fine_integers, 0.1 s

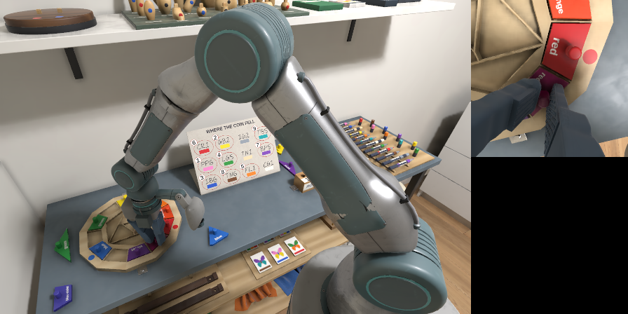R 525 164 849, -3 -3 -100, -80 -59 4, 12. Base. Camera 68 364 1467, 53 -61 -59, -75 -66 1
52508,16398,84887,27713,-13970,-279,1189,0,0,0

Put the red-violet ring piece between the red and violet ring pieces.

52522,16394,84757,27719,-13967,-269,2586,5,9,1
